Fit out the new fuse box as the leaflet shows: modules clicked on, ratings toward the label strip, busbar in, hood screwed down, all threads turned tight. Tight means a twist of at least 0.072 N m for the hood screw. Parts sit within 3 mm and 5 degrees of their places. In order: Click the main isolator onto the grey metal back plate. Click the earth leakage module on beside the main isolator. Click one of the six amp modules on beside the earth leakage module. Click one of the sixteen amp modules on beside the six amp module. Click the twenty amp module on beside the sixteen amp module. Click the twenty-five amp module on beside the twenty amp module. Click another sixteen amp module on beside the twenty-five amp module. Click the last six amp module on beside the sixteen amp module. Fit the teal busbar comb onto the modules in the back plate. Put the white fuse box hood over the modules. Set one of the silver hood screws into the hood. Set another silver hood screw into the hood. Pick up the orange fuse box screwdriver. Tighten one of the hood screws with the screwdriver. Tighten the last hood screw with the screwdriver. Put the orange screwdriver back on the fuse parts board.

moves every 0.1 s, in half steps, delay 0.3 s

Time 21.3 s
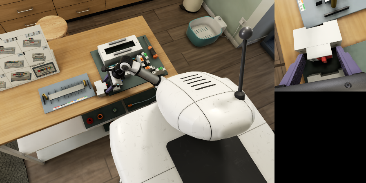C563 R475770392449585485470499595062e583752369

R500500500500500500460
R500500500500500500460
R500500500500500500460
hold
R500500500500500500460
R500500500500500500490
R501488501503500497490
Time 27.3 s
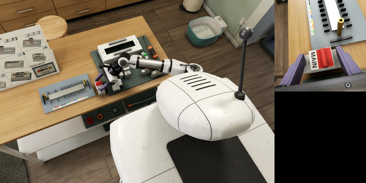C563 R465761390433568470459500591062e590714385

hold
R503502500500500500460
R504504501500500500460
R503504500500500500460
hold
R500500500500500500460
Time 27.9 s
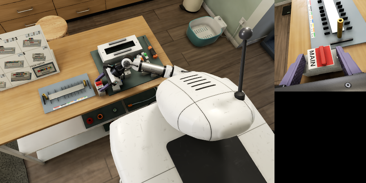C563 R465763390428562468459500591062e593724379

R500500500500500500490
R500500500500500500490
R500494500500500500490
R499470499
R493440498
R477414494
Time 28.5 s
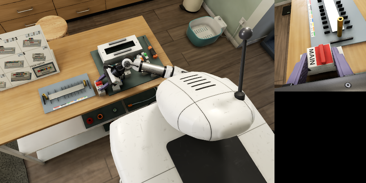C563 R465763390428562468459500591045e593725379

R455404491
R423428483
R394462477
R380490474
R377502474
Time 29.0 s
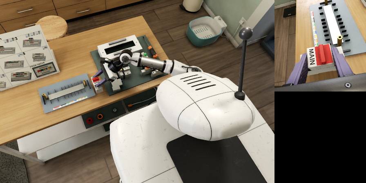C563 R461748389428562468459500591045e590716384

R377508474
R377510474
R379514472
R383522474
R394536477
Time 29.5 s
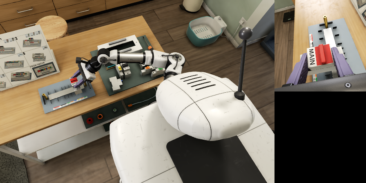C563 R431744382428562467458500591045e564710398

R410546481
R439548486
R469544494
R492526500
R499510501
